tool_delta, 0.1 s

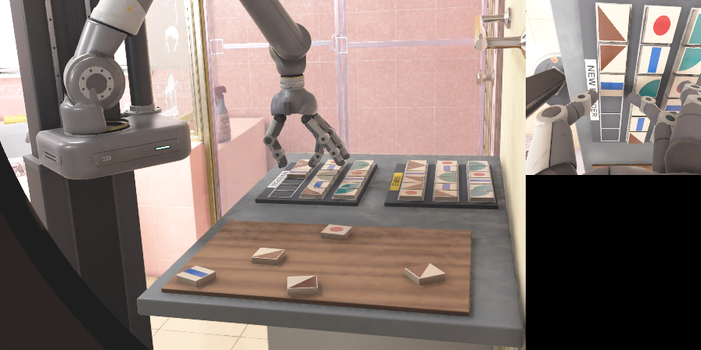R 62 414 1653, 2 100 -1, 95 -2 -30, 52, tips 0 -39 176, 30 112 167, 0 37 178, -30 112 167. Base. Camera 472, -1 26 96, 100 6 0

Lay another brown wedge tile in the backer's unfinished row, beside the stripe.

R457512484500500509499t500501500i500511492m500500500r500511491 B500500500
